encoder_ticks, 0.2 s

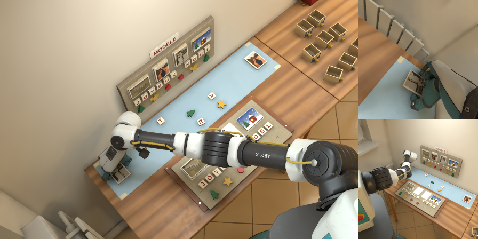R joints 42 32 43 55 -68 -59, 559 -476 7, 0 0 -100, 87 49 0, 40, tips 15 9 116, 15 85 117, 6 43 74, -10 41 66, -22 39 60. Torso joints 371. Base. Camera 342 76 1298, -2 -48 -88, -98 20 -8
2529,2416,2540,2669,1279,1377,40,15,9,116,15,85,117,6,43,74,-10,41,66,-22,39,60,371,0,0,2048

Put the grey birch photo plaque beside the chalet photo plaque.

2539,2412,2512,2669,1290,1360,32,16,14,109,16,80,110,6,44,73,-10,41,66,-21,39,60,371,0,0,2048
